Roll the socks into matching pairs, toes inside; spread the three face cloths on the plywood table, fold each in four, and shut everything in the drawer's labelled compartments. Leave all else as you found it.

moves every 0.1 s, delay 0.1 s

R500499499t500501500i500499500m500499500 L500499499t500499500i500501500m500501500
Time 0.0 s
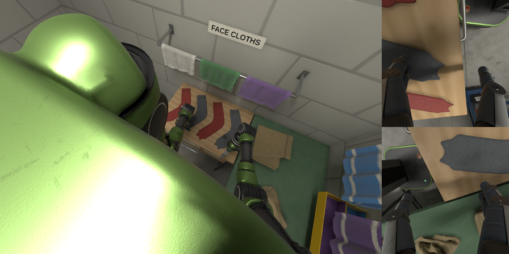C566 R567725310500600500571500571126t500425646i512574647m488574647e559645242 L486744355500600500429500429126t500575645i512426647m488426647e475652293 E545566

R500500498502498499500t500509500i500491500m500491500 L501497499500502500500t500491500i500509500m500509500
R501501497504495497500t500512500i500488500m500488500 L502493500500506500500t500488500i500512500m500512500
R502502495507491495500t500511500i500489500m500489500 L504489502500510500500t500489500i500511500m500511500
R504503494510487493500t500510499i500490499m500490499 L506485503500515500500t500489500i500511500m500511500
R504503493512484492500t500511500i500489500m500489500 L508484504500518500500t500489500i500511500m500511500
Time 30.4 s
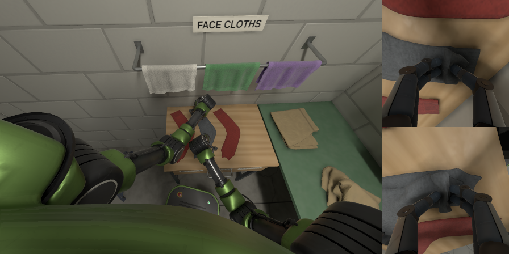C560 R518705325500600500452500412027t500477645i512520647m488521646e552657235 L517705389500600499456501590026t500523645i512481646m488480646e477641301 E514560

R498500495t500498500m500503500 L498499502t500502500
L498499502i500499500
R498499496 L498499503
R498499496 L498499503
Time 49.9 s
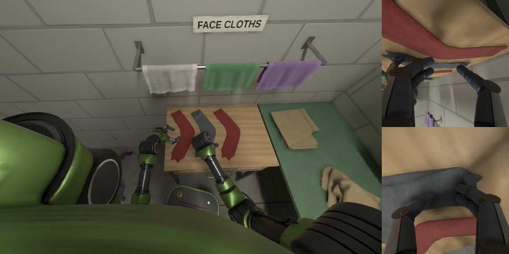C560 R520705329500600500456500410040t500471646i512528646m488528647e552657237 L476690345558572538457487589044t500531645i512470646m488470646e447650222 E514560

R499500495
R498499496
R498499496
R498499496
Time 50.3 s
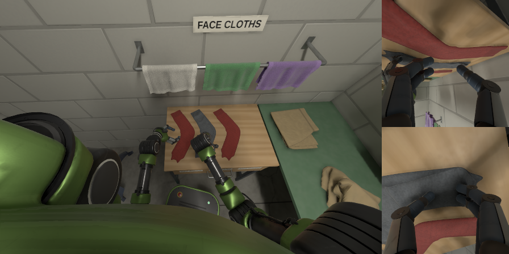C560 R520705328500600500455500410041t500470646i512529646m488529647e552657237 L476690345558572538457487589044t500531645i512470646m488470646e447650222 E514560

R498500495
hold
hold
hold
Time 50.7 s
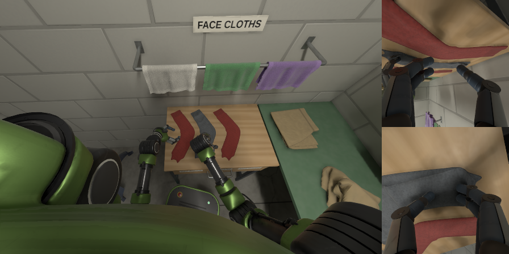C560 R519705327500600500456500410041t500470646i512529646m488529647e552657236 L476690345558572538457487589044t500531645i512470646m488470646e447650222 E514560

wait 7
R500500499
R500501499
R500502499
R500503499
R501503499
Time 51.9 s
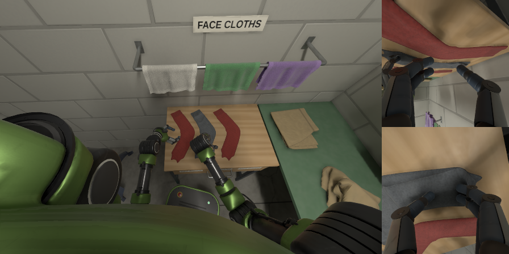C560 R519706327500600500456500410041t500470646i512529646m488529647e552657236 L476690345558572538457487589044t500531645i512470646m488470646e447650222 E514560

R501503499
Ri500501501
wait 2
Rt500505500i500495500m500496500
R501502500
R501502501t500505500m500495500
R502502502t500505500i500495500m500496500
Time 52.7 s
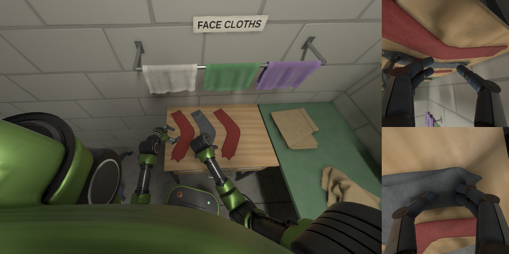C560 R519706327500600500456500410037t500473645i512526647m488527646e552657236 L476690346558572539457487589044t500531645i512470646m488470646e447650222 E514560

R502502502t500505500i500495500m500496500
R502502502t500505500m500496500
R502502502t500505500i500495500m500496500
R502502502t500505500i500495500m500496500
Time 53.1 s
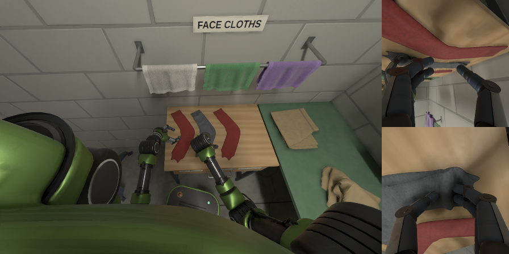C560 R520706328500600500455500410028t500478645i512522646m488522646e552657237 L476690345558572539457487589044t500531645i512470646m488470646e447650222 E514560

R502502502t500505500m500496500
R502502502t500505500i500495500m500496500
R502502502t500505500i500496500m500496500
R502502502t500505500i500496500m500496500
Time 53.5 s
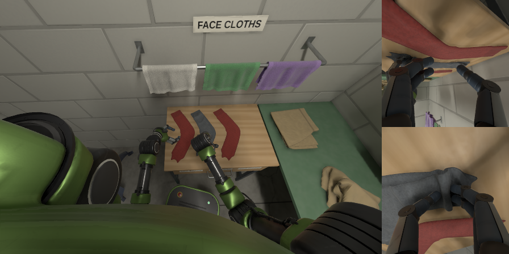C560 R520706329500600500455500410019t500482645i512518646m488519646e552657237 L476690345558572539457487589044t500531645i512470646m488470646e447650222 E514560

R502502502t500505500i500495500m500496500
R502502502t500505500m500496500
Rt500505500i500495500m500496500
Rt500505500i500495500m500496500
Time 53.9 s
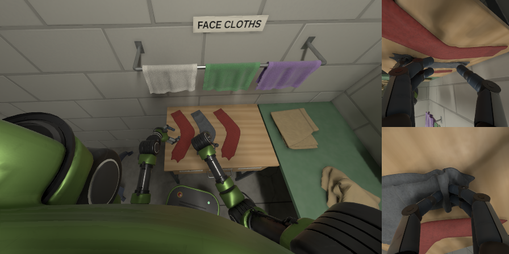C560 R521706330500600500456500410009t500488646i512513646m488514646e552657238 L476690345558572539457487589044t500531645i512470646m488470646e447650222 E514560

Rt500505500i500495500m500496500
Rt500506500i500495500m500495500
Rt500500499i500494500m500495500
Rt500500499i500494499m500494499
Ri500493499m500493499
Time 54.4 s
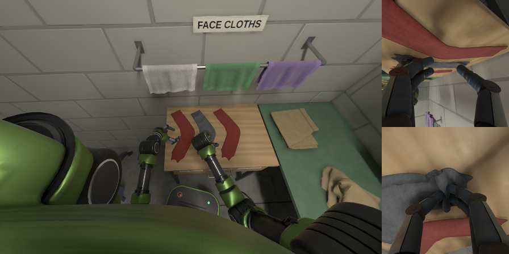C560 R521706330500600500456500410003t500491647i512510647m488512647e552657238 L476690346558572539457487589044t500531645i512470646m488470646e447650222 E514560

R501502499i500493499m500493499
Ri500498499
Rm500493499
Rt500506498i500494498m500495498
Rt500516493i500486494m500487494
Rt500525486i500479489m500480489
R500499500499500500500t500528483i500477487m500478487
R501497500498500501500t500527484m500478488
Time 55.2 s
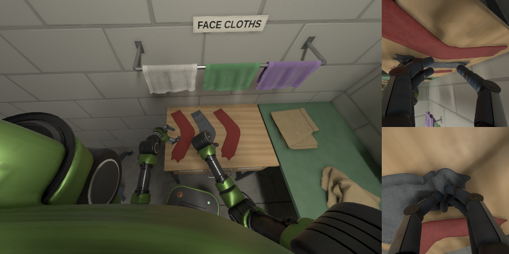C560 R521706330500600500456500410000t500490646i512506647m488507647e552657238 L476690346558572539457487589044t500531645i512470646m488470646e447650222 E514560

R501495500496500502500i500478488
R502493500493500503500
R501491500491500505500
R501490501489500506500
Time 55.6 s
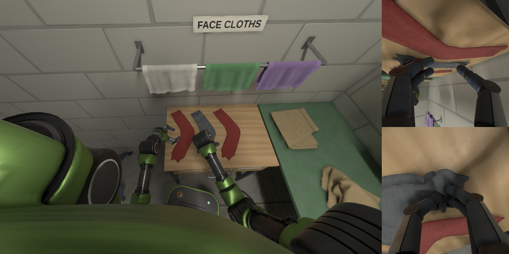C560 R521704330498600495456495410000t500491645i512505647m488507647e551656239 L476690345558572538457487589044t500531645i512470646m488470646e447650222 E514560

R501491501487500506500
R502492502486500506500
R502493502487500506500
R502495502488500506500
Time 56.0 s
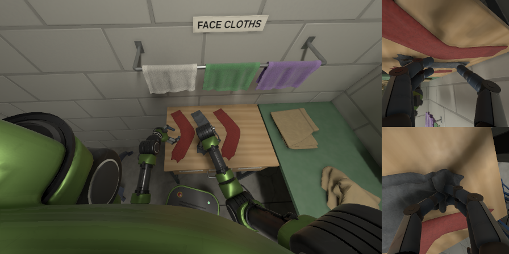C560 R521702330491598482457480412000t500491645i512505647m488507647e549656246 L476690345558572539457487589044t500531645i512470646m488470646e447650222 E514560

R501496502490500505500
R501497502491500504500
R501498501494500503500
hold
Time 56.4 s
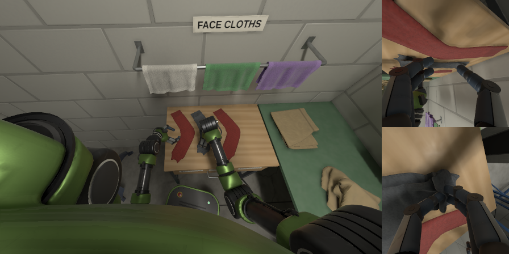C560 R521700331486594470458467415000t500491645i512505647m488507647e549654252 L476690345558572538457487589044t500531645i512470646m488470646e447650222 E514560

hold
hold
R500497499497500502500
R500495500493500503500
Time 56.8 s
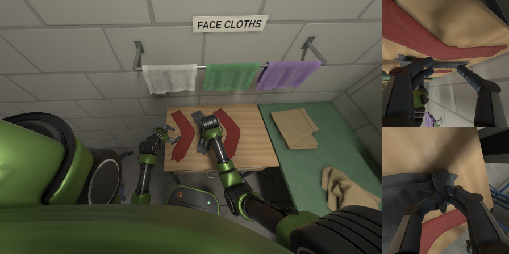C560 R521700331484593467459463417000t500491645i512505647m488507647e548654253 L476690345558572539457487589044t500531645i512470646m488470646e447650222 E514560

R501492501489501505500
R501490502485501507500t500525485
R502490501483501508500
R502491501483500509500
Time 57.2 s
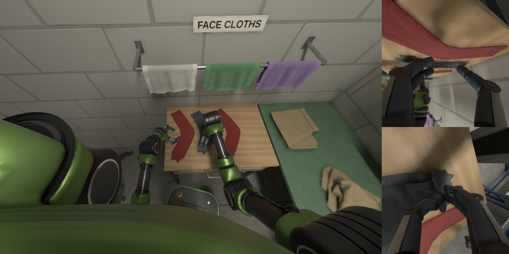C560 R521698331480589459460454420000t500491645i512505647m488507647e548652259 L476690345558572539457487589044t500531645i512470646m488470646e447650222 E514560

R501492501483500509500
R501493502483500509500
R501494502483500508500
R502496501485500507500
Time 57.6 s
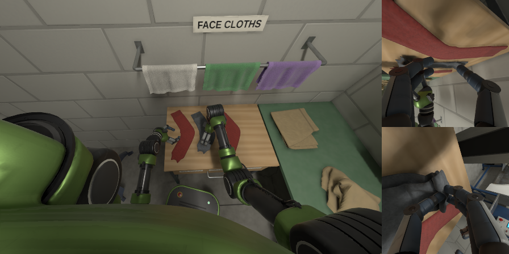C560 R521695331470575441467434433000t500491644i512505647m488507647e548648268 L476690345558572539457487589044t500531645i512470646m488470646e447650222 E514560

R501497501488500506500
R501498500491500504500
R501498500495500503500
hold
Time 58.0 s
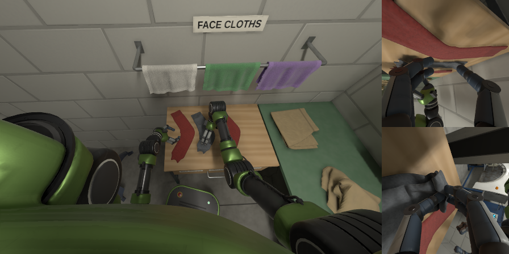C560 R522694332465563431472422444000t500492644i512505647m488507647e549645276 L476690345558572538457487589044t500531645i512470646m488470646e447650221 E514560

hold
hold
L501499495502500502500
R500500499499500500500 L501499491504499505500
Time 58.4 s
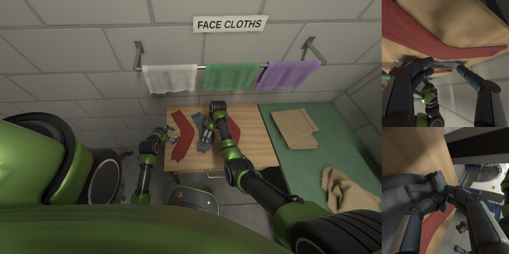C560 R522694332464560429473420446000t500492644i512505647m488507647e549644277 L476690345558572539457487589044t500531645i512470646m488470646e447650222 E514560

R500499499 L501498485506499508500
L502498482508499510500
R500498499499500500500 L503498479510499511500
R500499499498500501500 L504498478511499512500
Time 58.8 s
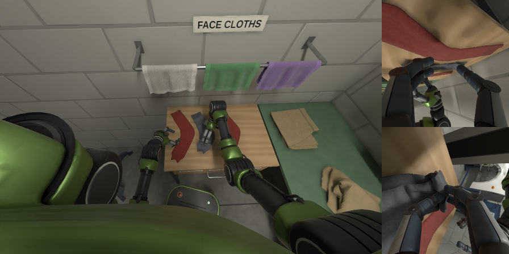C560 R522694332464560428473420447000t500492644i512505647m488507647e549644277 L476690341550574544458476587044t500531645i512470646m488470646e443647216 E514560

L504498478511499512500
R501499499 L505498479511499512500
R501498499499500500500 L505498480511499512500
R500498499499500500500 L504498481511498512500
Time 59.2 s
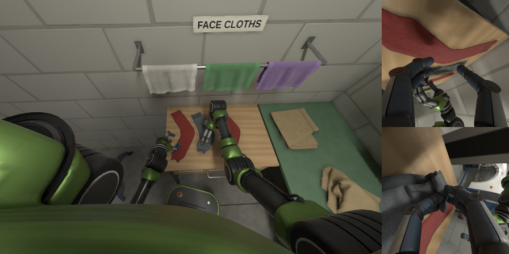C560 R522693332464558427474418448000t500492644i512505647m488507647e549643278 L477690334539575553461461583044t500531645i512470646m488470646e431642211 E514560

R500498499498500501500 L504497482512498512500
L505497483512498512500
L505497483512499511500
R500498500499500501500 L506498483512500511500
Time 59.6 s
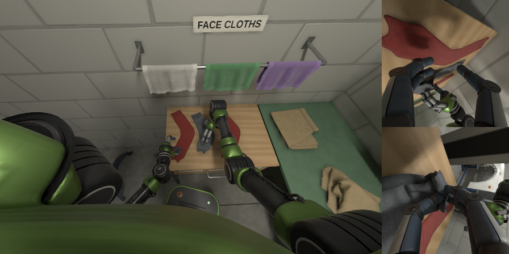C560 R522693332463556426475417450000t500492644i512505647m488507647e549643279 L478689329529573562465447578044t500531645i512470646m488470646e413639216 E514560

L507499482512503509500
R501498499499500501500 L509501481512505508500
R501498498498500500500 L512502481512507507500
L514503481513507507500
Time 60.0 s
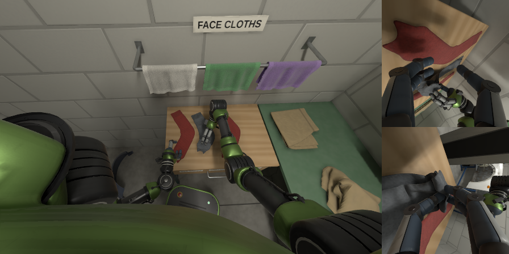C560 R522693332463555425475417450000t500492644i512505647m488507647e549643279 L480689323523566571473434570044t500531645i512470646m488470646e400639231 E514560

R500498499 L517504481513507507500
R500498499499500501500 L520504481513508507500
L522505482512508507500
R501498498499500501500 L523505483512508507500
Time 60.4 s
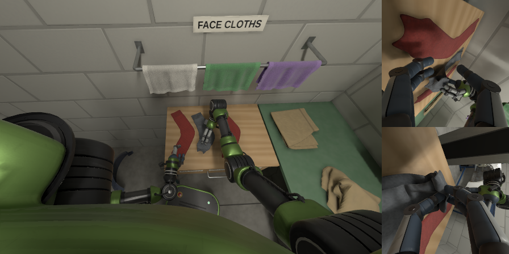C560 R522692332463554424476416452000t500492644i512505647m488507647e549642280 L486690316525555579486421560044t500531645i512470646m488470646e396640249 E514560

R501498498499500501500 L525505484512507506500
R501498498498500501500 L526506485513507506500
R500498498 L527506488513508507500
R500497498 L527506492512508507500
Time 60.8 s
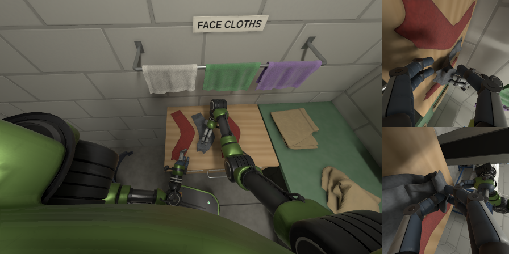C560 R522692332462553424476415453000t500492644i512505647m488507647e550642280 L493692312528547584495413550044t500531645i512470646m488470646e401644261 E514560

R500497498499500501500 L528506496512508506500
R500497498498500501500 L529506499512508505500
L529506502512508504500
R500498499498500501500 L529505505511508503500
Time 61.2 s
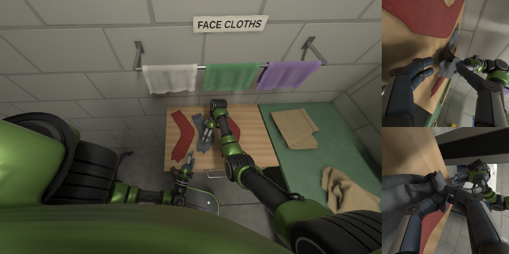C560 R522691331462551423477414455000t500492644i512505647m488507647e550642281 L503694310534535587506407535044t500531645i512470646m488470646e408648261 E514560

R500498499498500501500 L525504506509507502500
R500498499498500501500 L520503505506505501500
L512502503504503501500
L506501501502502500500
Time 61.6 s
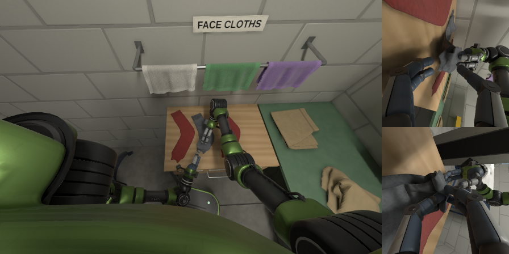C560 R521690331461549422478413457000t500492644i512505647m488507647e549641282 L511695312539527588510404525044t500531645i512470646m488470646e415651257 E514560

hold
hold
hold
L501500502
L503500504
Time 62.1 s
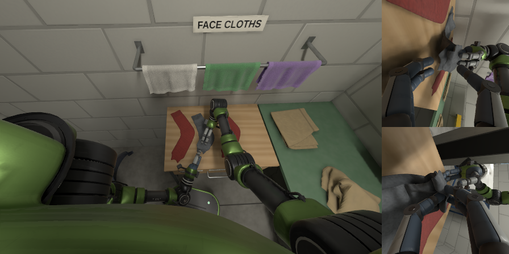C560 R521690331461548421478412457000t500492644i512505647m488507647e549641282 L512696313540526588511403524044t500531645i512470646m488470646e416651256 E514560

L505500508
L506500510
L507500512
L507500513
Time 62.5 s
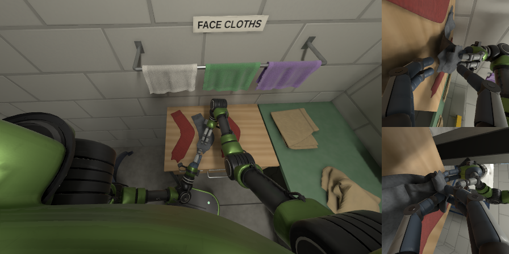C560 R521690331461548421478412457000t500492644i512505647m488507647e549641282 L513696315540526588511403524044t500531645i512470646m488470646e417652255 E514560

L506500512
L506500511
L505500508
L504500506
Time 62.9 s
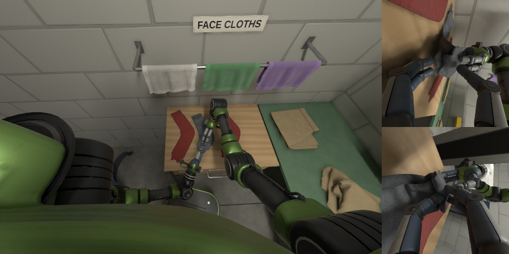C560 R521690331461548421478412457000t500492644i512505647m488507647e549641282 L516696320540526588511403524044t500531645i512470646m488470646e420652252 E514560

hold
L501500501
hold
hold
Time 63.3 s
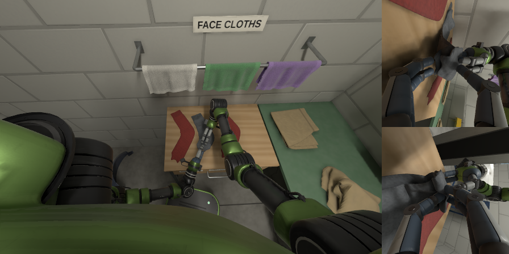C560 R521690331461548421478412457000t500492644i512505647m488507647e549641282 L517696321540526588511403524044t500531645i512470646m488470646e421653251 E514560

L500499499500499500500t500496500i500504500m500503500
L500498499i500505500m500504500
Lt500496500
L501497499t500496500i500505500m500504500
Lt500496500i500505500m500504500
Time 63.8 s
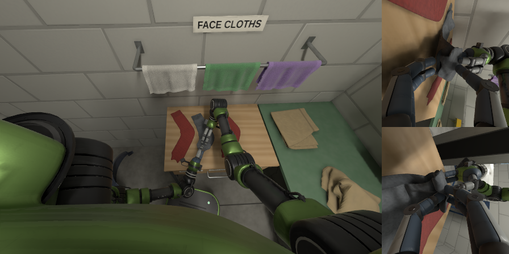C560 R521690331461548421478412457000t500492644i512505647m488507647e549641282 L517696321540526588510403524037t500527645i512474646m488473646e421653251 E514560

L500497499t500496500m500504500
L500497499t500496500i500505500m500504500
L500497499t500496500i500505500m500504500
Lt500496500m500504500
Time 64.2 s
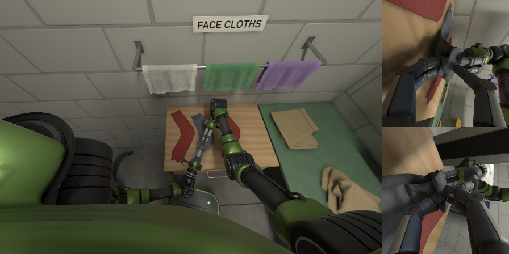C560 R521690331461548421478412457000t500492644i512505647m488507647e549641282 L517695321540526588510403524028t500523645i512479646m488478646e421653251 E514560

L500497499t500496500i500505500m500504500
Lt500496500i500505500m500504500
L500497499t500496500m500504500
L501497499t500496500i500505500m500504500
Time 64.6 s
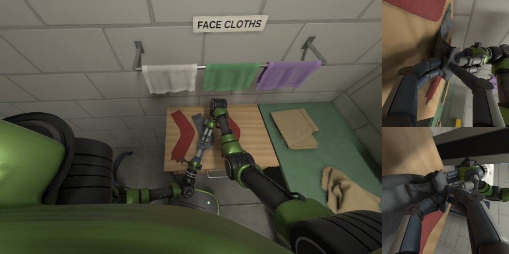C560 R521690331461548421478412457000t500492644i512505647m488507647e549641282 L517694321540526588510403524018t500518645i512484646m488482646e421653251 E514560

L501497499t500496500i500505500m500504500
L501497499t500496500i500505500m500504500
L500497499t500496500i500505500m500504500
L500498499t500496500i500505500m500504500
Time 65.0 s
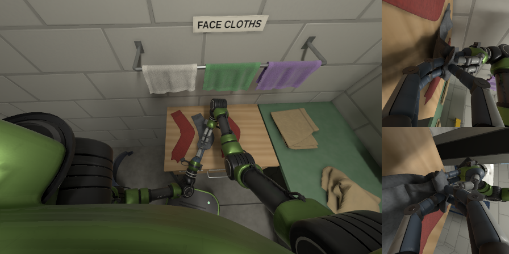C560 R521690331461548421478412457000t500492644i512505647m488507647e549641282 L517694321540526588510403524010t500514645i512489647m488486646e420652251 E514560

Lt500496500i500505500m500504500
Lt500496500i500505500m500504500
Lt500496500i500506499m500504500
Lt500495500i500506499m500504500
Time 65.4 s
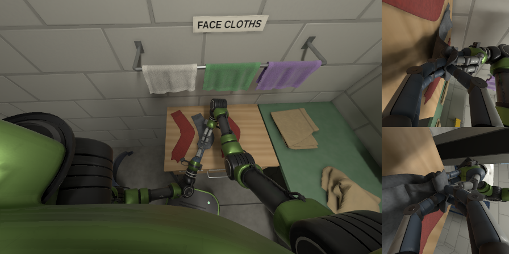C560 R521690331461548421478412457000t500492644i512505647m488507647e549641282 L517693321540526588510403524001t500510645i512494647m488490646e420652251 E514560

Lt500494500i500506499m500505500
Lt500499499m500505500
Lt500499499i500503499m500506500
Li500503498m500507499
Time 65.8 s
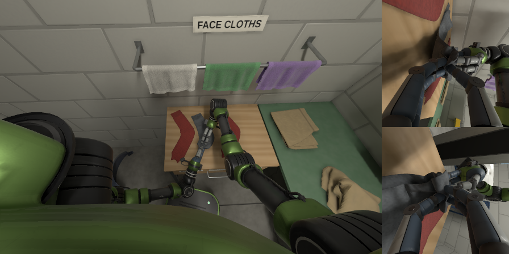C560 R521690331461548421478412457000t500492644i512505647m488507647e549641282 L517693321540526588510403524000t500509647i512494648m488493647e420652251 E514560

Lt500490496i500508496m500505497
Lt500480490i500516492m500511493
Lt500471484i500522488m500518489
Lt500470482i500524486m500520488
Li500524487
Lt500472483
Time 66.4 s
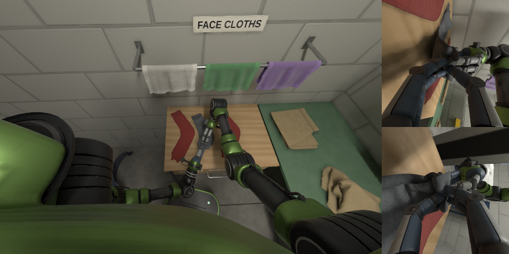C560 R521690331461548421478412457000t500492644i512505647m488507647e549641282 L517693321540526588510403524000t500508646i512496647m488495646e420652251 E514560

hold
L499499497
L499499496
L498498495
L498498495
L498498494501501501500
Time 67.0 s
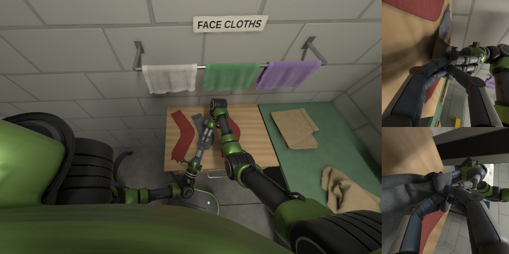C560 R521690331461548421478412457000t500492644i512505647m488507647e549641282 L516693321540526588510403524000t500508646i512496647m488495646e420652251 E514560

L498499494
hold
L499499497500500500500
hold
